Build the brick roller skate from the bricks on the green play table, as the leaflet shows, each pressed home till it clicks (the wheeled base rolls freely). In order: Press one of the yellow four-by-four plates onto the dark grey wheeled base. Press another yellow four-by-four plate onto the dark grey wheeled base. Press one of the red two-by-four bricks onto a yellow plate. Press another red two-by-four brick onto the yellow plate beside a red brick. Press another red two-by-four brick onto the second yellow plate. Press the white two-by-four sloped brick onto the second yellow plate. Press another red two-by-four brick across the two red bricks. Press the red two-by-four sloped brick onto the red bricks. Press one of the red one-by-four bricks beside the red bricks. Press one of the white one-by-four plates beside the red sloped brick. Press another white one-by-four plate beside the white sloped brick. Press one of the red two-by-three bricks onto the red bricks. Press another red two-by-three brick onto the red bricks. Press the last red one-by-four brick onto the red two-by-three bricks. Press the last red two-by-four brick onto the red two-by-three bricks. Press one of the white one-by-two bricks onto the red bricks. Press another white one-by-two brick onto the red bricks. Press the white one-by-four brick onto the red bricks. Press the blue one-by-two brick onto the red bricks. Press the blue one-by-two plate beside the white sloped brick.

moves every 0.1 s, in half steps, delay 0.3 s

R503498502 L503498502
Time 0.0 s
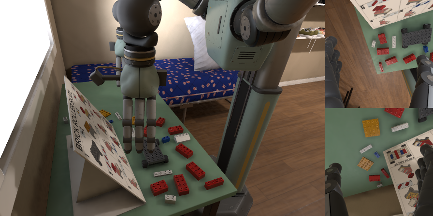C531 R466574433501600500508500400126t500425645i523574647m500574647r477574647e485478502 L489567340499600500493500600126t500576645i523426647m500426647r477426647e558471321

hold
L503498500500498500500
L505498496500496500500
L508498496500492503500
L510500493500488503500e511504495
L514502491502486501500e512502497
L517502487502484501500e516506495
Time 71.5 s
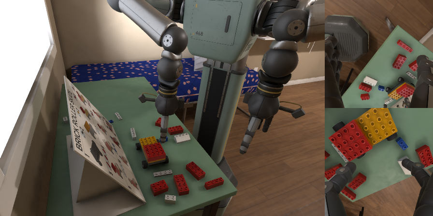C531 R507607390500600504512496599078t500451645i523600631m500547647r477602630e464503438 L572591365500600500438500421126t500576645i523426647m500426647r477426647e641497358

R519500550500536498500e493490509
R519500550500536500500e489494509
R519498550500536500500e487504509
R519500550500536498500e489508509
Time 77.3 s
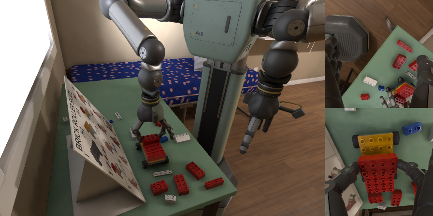C531 R494616389503600502593497535057t500461644i523589640m500535646r477578645e456511443 L572591365499600500438500421126t500576645i523426647m500426647r477426647e641497358

hold
hold
R500498502
R500498500502502498500
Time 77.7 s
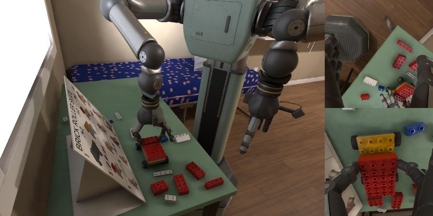C531 R494618388502600502593497536057t500461644i523589640m500535646r477578645e457513443 L572591365499600500438500421126t500576645i523426647m500426647r477426647e641497358

R500502500
R500506502500500500500
hold
hold
hold
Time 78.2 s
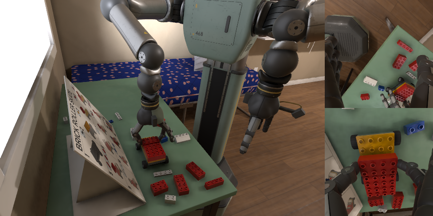C531 R494619388503600503594496535057t500461644i523589640m500535646r477578645e457513442 L572591365499600500438500421126t500576645i523426647m500426647r477426647e641497358

hold
R498508504
R498512504
R499518506
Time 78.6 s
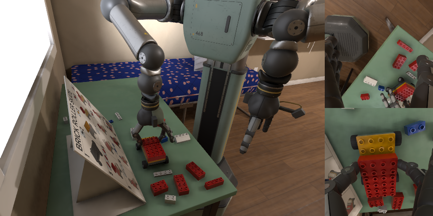C531 R494619388503600503594496535057t500461644i523589640m500535646r477578645e457513442 L572591365499600500438500421126t500576645i523426647m500426647r477426647e641497358

R499524506
R499528506
R499528508
R499526508
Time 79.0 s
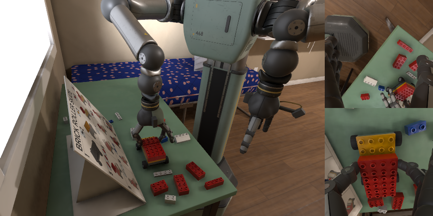C531 R494620388503600502594497535057t500461644i523589640m500535646r477578645e457514442 L572591365499600500438500421126t500576645i523426647m500426647r477426647e641497358

Rt500527494m500461487
hold
hold
R499516508t500514498m500479496
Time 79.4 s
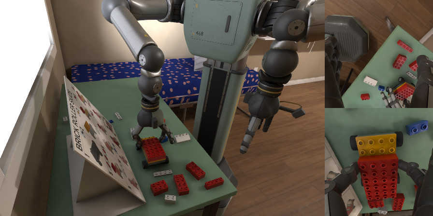C531 R494621388503600502594497535057t500461644i523589640m500536645r477578645e457514442 L572591365499600500438500421126t500576645i523426647m500426647r477426647e641497358

R501508506502500500500t500499500m500499501
R500504504m500500501
R502500504500500500500
R502496504t500499500m500499500
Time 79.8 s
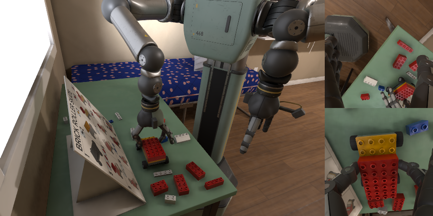C531 R494621388503600502594497535057t500461644i523589640m500536645r477578645e457514442 L572591365499600500438500421126t500576645i523426647m500426647r477426647e641497358

R500492504m500500499
R500476504t500496500i500501499m500504500r500502499e500480500
R505456506t500492500i500507495m500509500r500513493
R522440516t500491500i500510492r500514492
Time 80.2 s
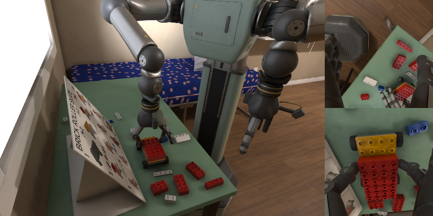C531 R494621388503600502594497535061t500459644i523589640m500538646r477578645e457514442 L572591365500600500438500421126t500576645i523426647m500426647r477426647e641497358

R541440530500498500500t500495500r500514492
R563460544500496500500t500499500r500513491
R580484554r500510492
R589498559500498498500
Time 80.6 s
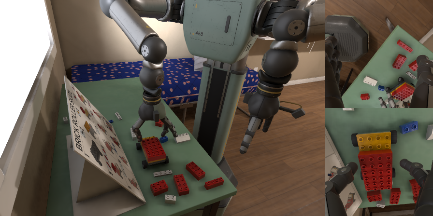C531 R496613389503600502594497535074t500453644i523595636m500545646r477587640e457509443 L572591365500600500438500421126t500576645i523426647m500426647r477426647e642497358

R587502559500498498500t500500501r500504496e526492479
R578516554500496498500e534488474
R569534547r500504496e535514472
R543550532e522534480
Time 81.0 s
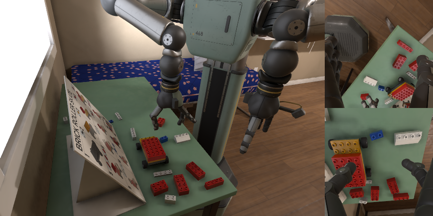C531 R513607400503600502593496537077t500451644i523594636m500547646r477599633e458507442 L572591365499600500438500421126t500576645i523426647m500426647r477426647e641497358

R516554514
R502536504
hold
Rr500504496
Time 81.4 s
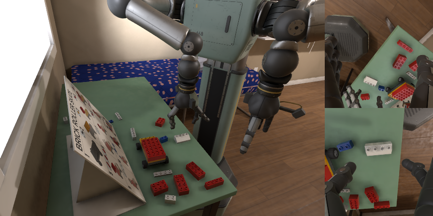C531 R527614410503600502592496538078t500451645i523594636m500547646r477598633e465509437 L572591365499600500438500421126t500576645i523426647m500426647r477426647e641497358

R500498502500498500500
R500498502
hold
R498502502r500504496
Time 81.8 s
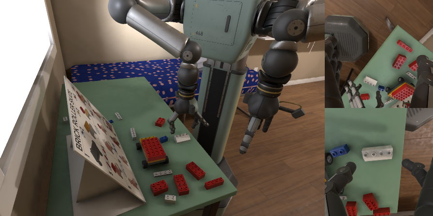C531 R527619410504600502592496538078t500451645i523594636m500547646r477598633e466512436 L572591365500600500438500421126t500576645i523426647m500426647r477426647e641497358

R498522502
R498542504498500498500
R498546504
R498540502r500504496
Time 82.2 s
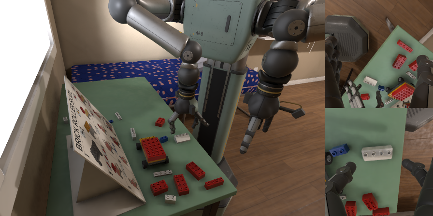C531 R527619410504600502592496539078t500451645i523594636m500547646r477598633e466512436 L572591365499600500438500421126t500576645i523426647m500426647r477426647e641497358

R500524502
hold
hold
Rr500504497
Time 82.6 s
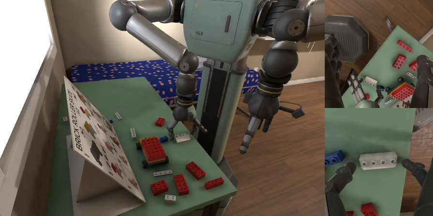C531 R527628410504600502592495539078t500451645i523594636m500547646r477597634e466519436 L572591365500600500438500421126t500576645i523426647m500426647r477426647e641497358

Rt500501500i500508493m500498501r500505495
Rt500505500m500494501
R500500502t500508500i500508493m500491501
Rt500511500m500489500
Rm500495500
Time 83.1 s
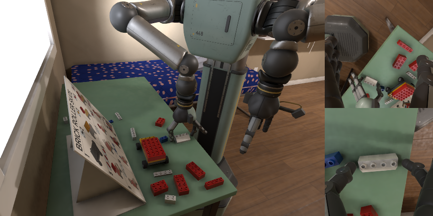C531 R527629410504600502592495539077t500451645i523596635m500546646r477599633e466520436 L572591365499600500438500421126t500576645i523426647m500426647r477426647e641497358

Rt500504500m500495500
Rt500505499i500503497m500489498
Rt500518496i500500499m500468491r500502499
Rt500531491i500497502m500453480r500498501
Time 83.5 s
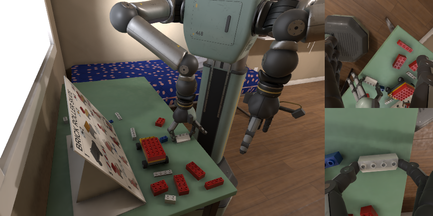C531 R527630410504600501592495539061t500460645i523599632m500538647r477598633e466520436 L572591365499600500438500421126t500576645i523426647m500426647r477426647e641497358

Rt500534489i500495504m500451478r500495504
R500496502t500534489i500496503m500452479r500494505
R500480502500494500500t500532491i500497502m500454482r500493505
R498466502500486500500t500529492i500498501m500457483
R500466502500476500500t500528493m500458485r500496503
